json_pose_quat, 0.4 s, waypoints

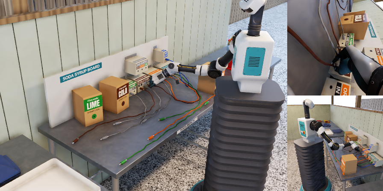R 579 -461 55, 56 -39 -73, 58 81 1, 0, tips 0 36 122, 17 54 125, 7 45 63, -10 44 55, -22 42 51. Base. Camera 319 1708 1053, 13 -89 -44, -99 -15 1
{"arm": {"position": [0.579, -0.461, 0.055], "rotation": [0.352, 0.284, 0.885, -0.110], "gripper": 0.000, "thumb": [0.000, 0.036, 0.122], "index": [0.017, 0.054, 0.125], "middle": [0.007, 0.045, 0.063], "ring": [-0.010, 0.044, 0.055], "little": [-0.022, 0.042, 0.051]}, "base": [0.000, 0.000, 0.000]}

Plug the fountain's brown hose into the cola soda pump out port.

{"arm": {"position": [0.585, -0.465, 0.057], "rotation": [0.360, 0.224, 0.902, -0.086], "thumb": [0.010, 0.057, 0.115], "index": [0.020, 0.034, 0.115], "little": [-0.021, 0.041, 0.051]}}
